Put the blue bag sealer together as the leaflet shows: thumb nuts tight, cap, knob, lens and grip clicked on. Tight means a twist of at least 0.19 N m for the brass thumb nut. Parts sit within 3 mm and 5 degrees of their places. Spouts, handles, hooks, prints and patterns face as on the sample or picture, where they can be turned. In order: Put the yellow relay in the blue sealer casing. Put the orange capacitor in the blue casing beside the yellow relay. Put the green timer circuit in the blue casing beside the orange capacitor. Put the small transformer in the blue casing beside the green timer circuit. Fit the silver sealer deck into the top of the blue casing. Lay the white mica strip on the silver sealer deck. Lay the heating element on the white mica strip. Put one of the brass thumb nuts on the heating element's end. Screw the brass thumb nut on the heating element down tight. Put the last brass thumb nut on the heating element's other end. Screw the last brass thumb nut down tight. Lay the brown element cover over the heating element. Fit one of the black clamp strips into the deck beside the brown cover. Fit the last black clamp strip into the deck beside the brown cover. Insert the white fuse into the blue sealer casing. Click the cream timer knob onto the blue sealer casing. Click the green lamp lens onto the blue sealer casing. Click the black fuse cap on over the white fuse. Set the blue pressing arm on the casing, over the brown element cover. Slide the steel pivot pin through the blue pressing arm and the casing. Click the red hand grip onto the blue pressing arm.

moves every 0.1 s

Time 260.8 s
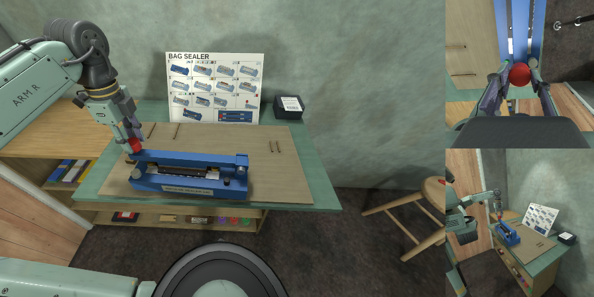C547 R436585338500600500488500401038e413548254

R500504500
R500505500
R500506500
R500506500
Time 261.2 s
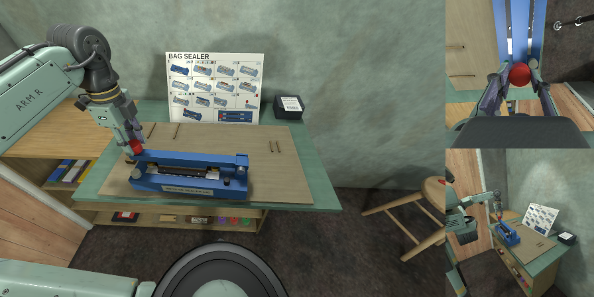C547 R436587338500600500488500401038e412549254

R500505500
R500505500
R500505500
R500507500
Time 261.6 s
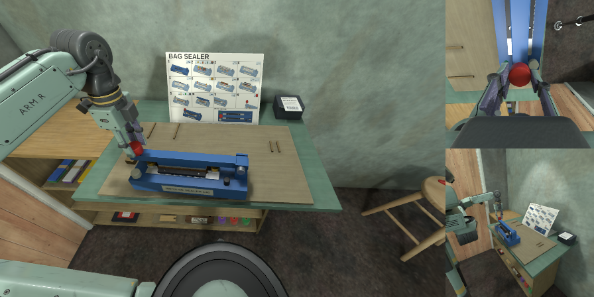C547 R436589338500600500488500401038e412550254

R500509500
R500511500
R500513500
hold
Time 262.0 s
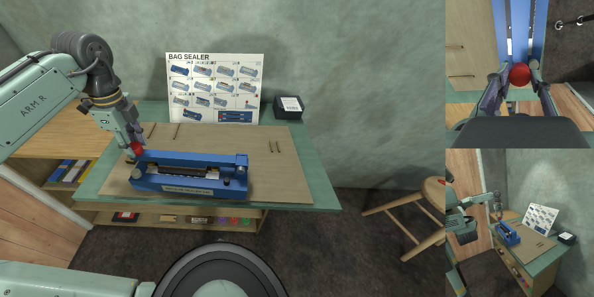C547 R436589338500600501488501401039e411551254

hold
R501509500
R501506500
R501503500e501497500
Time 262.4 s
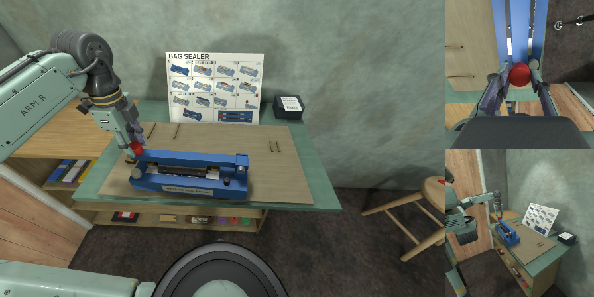C547 R436589338500600500488500401039e412550254

R501501500
R500500500
hold
hold
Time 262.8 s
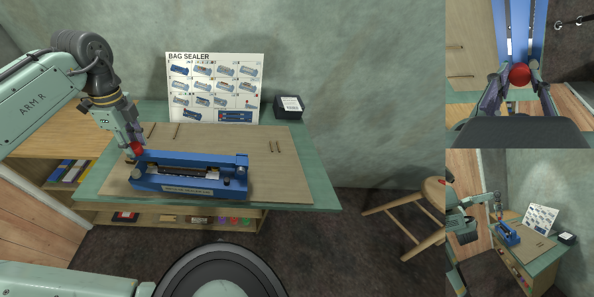C547 R436589338500600500488500401038e412549253

R500501500500500500512
hold
hold
hold
